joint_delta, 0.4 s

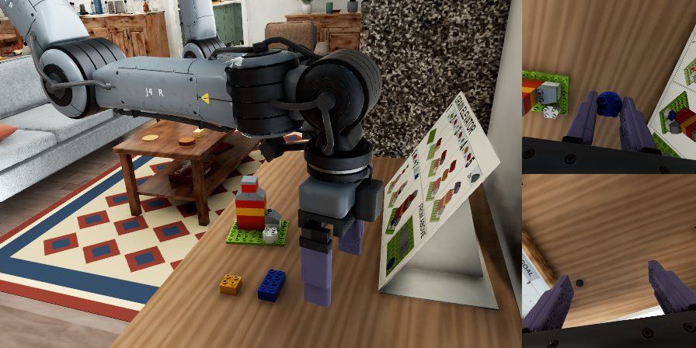R joints 30 0 0 66 -4 -96 4, 600 -240 958, 0 0 -100, 0 100 0, 94. L joints -1 1 -13 96 5 -95 -64, 422 172 887, 1 0 -100, 95 31 1, 30. Torso joints 592. Base. Camera 743 -628 1266, -48 78 -41, 86 50 -5

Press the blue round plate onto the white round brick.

L483502330463546554642470
